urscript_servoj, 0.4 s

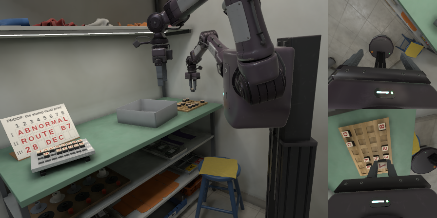R joints -29 127 -60 57 10 65 -113, 266 -797 147, 0 0 -100, -76 65 -1, 26. L joints 166 9 -124 105 -49 67 -172, 374 7 344, 0 0 -100, 0 -100 0, 110. Torso joints 667. Base. Camera 254 847 469, 14 -95 -27, -99 -12 -8
servoj([-0.5012, 2.2188, -1.0546, 0.9886, 0.1772, 1.1270, -1.9717]) # right
rq_move(196) # right
servoj([2.8971, 0.1631, -2.1690, 1.8298, -0.8532, 1.1777, -3.0039]) # left
rq_move(0) # left
set_torso([0.667])
set_base([0.000, 0.000, 0.0000])

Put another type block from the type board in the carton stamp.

servoj([-0.5086, 2.3233, -0.9288, 1.1227, 0.0339, 1.0815, -1.7281]) # right
rq_move(211) # right
servoj([2.8975, 0.1636, -2.1675, 1.8305, -0.8534, 1.1776, -3.0026]) # left
set_base([0.000, 0.000, 0.0002])
